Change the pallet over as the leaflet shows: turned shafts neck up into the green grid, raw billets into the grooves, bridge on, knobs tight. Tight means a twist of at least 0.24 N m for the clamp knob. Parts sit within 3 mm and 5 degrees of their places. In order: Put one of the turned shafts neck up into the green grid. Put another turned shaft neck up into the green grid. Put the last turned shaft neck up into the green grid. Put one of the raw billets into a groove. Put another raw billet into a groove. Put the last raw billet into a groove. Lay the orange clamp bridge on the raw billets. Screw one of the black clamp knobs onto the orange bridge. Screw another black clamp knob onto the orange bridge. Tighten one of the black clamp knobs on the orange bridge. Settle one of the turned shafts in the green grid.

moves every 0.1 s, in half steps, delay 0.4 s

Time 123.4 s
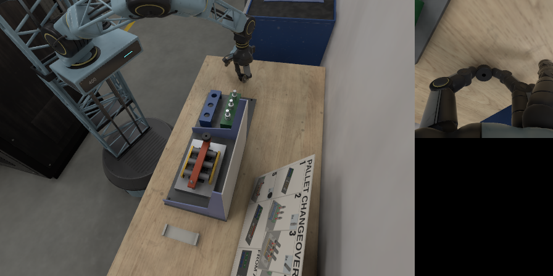C556 R523706479500600500460500592028t500473675i530615665m500525677r470614665e453568418

R479412442498476496500i500492504r500491504
R471420418498466496500
R463436399498458496500i500496502r500495502e421460419
R458450385498452496500i500497501
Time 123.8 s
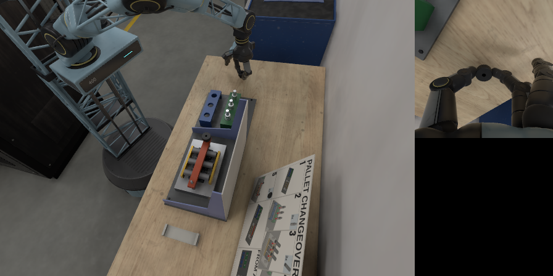C556 R522699477501600500458501591028t500473675i530605671m500525677r470605671e450563416

R455460379498450496500
R455466379496450496500
R455474377496450496500
R453480376496452496500
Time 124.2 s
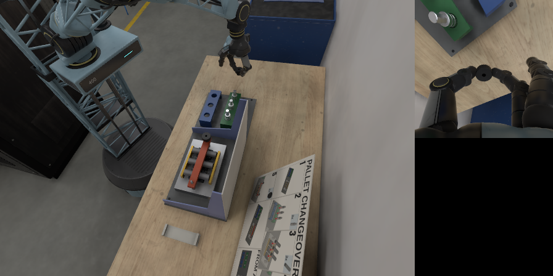C556 R517682462505600499438504578028t500473675i530597675m500525677r470596675e435551403

R453484376496452496500
R453486378494450499500
R453490378494450499500
R453494378494452501500e408524438
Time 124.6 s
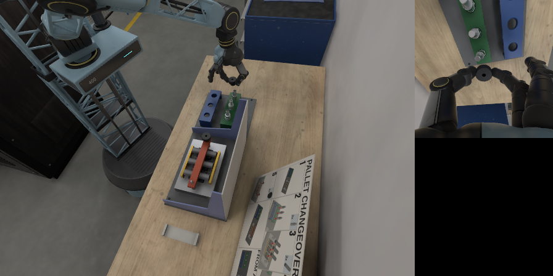C556 R507674436509600498414508550028t500473675i530595676m500525677r470594676e416547386

R451496376494452501500
R451496376494452503500
R451496378494452503500
R451498378494454503500
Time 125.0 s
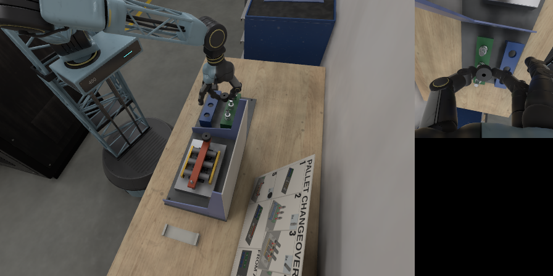C556 R498671410511599498402512515028t500473675i530595676m500525677r470594676e396548372

R451500378496454504500
R449502378497452506500
R449502378497452506500
R449502378497454506500
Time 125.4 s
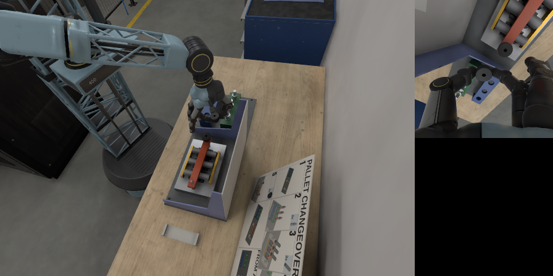C556 R487670384511599499403510480028t500473675i530595676m500525677r470594676e377554360

R452506382497454508500
R454514388497456508500
R464524409497466506500
R472532436499476506500
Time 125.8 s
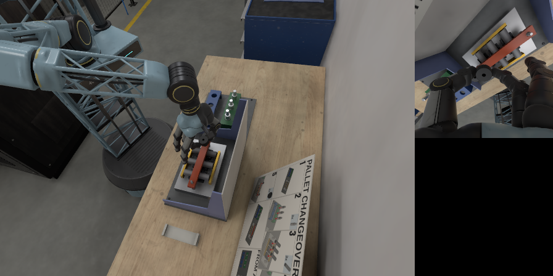C556 R476671358507600500415506447028t500473675i530595676m500525677r470594676e362563353

R485534465498486504500
R497528484498494502500
R500516498
hold
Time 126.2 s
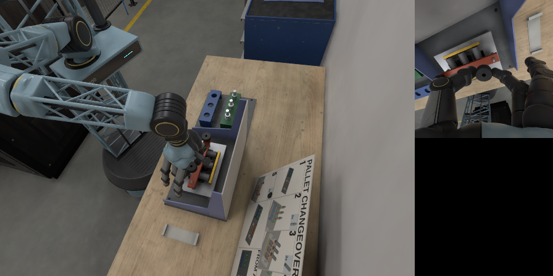C556 R467673334502600500435502424028t500473675i530595676m500525677r470594676e355571348

hold
hold
R500500500
hold
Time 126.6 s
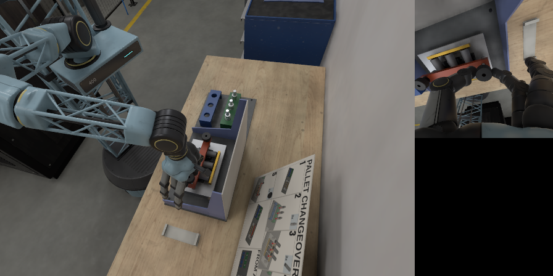C556 R464679329500600500441500420028t500473675i530595676m500525677r470594676e355575346

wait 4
R500500502
hold
hold
hold
R502502500
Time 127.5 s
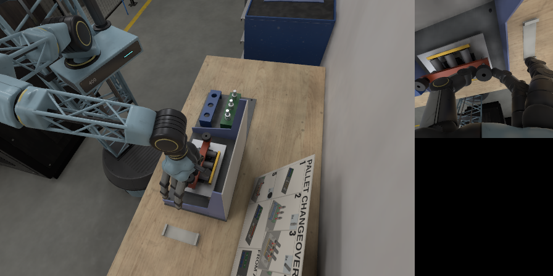C556 R465679329500600500440500420028t500473675i530595676m500525677r470594676e355575346

R504506500
R502510500e503514494
R500510500
R500512500
R500514500
R500512500
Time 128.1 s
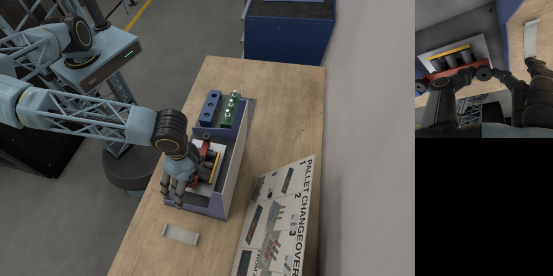C556 R465680330500600500440500420028t500473675i530595676m500525677r470594676e356575346

R500508500
hold
hold
R502504500
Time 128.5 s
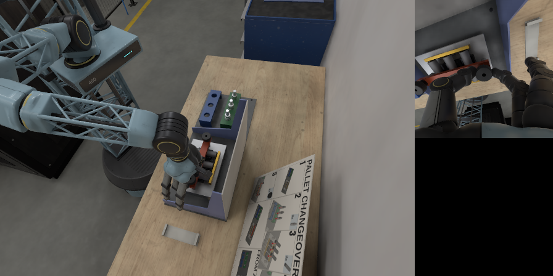C556 R465683330500600500440500420028t500473675i530595676m500525677r470594676e356578345

R502506500
hold
R500506500
hold
hold
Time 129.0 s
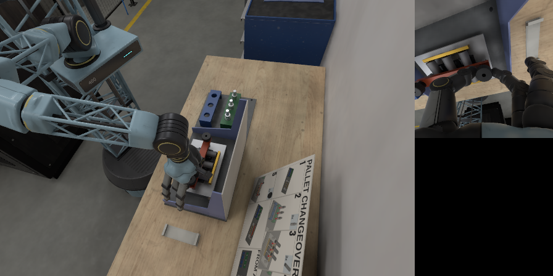C556 R465684330500600500440500420028t500473675i530595676m500525677r470594676e356578345

R500506500502536502500
R500504498502572502500
R500504498500586500500
R498504498500588500500
R498504498500588500500
R498504498500590500500
R498504498500590500500
